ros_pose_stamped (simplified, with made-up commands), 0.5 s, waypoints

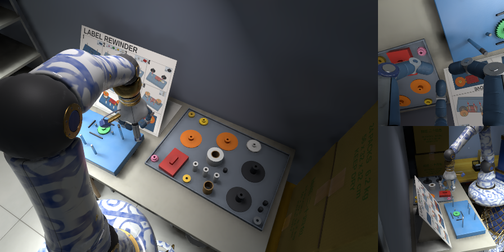R 422 9 133, 1 1 -100, 93 36 1, 28, tips 0 -22 133, 19 11 133, -18 11 133. Camera -12 -192 756, 61 5 -79, 12 -99 4
pose: {position: {x: 0.4220, y: 0.0086, z: 0.1334}, orientation: {x: 0.566, y: 0.825, z: 0.005, w: 0.001}}
gripper: {position: 0.0276}
thumb: {thumb_x: 0.0000, thumb_y: -0.0221, thumb_z: 0.1329}
index: {index_x: 0.0194, index_y: 0.0106, index_z: 0.1328}
middle: {middle_x: -0.0185, middle_y: 0.0106, middle_z: 0.1328}

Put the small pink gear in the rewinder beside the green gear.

pose: {position: {x: 0.4028, y: -0.0457, z: 0.0494}, orientation: {x: 0.613, y: 0.790, z: -0.001, w: 0.002}}
thumb: {thumb_x: 0.0000, thumb_y: -0.0223, thumb_z: 0.1327}
index: {index_x: 0.0195, index_y: 0.0106, index_z: 0.1328}
middle: {middle_x: -0.0180, middle_y: 0.0109, middle_z: 0.1320}
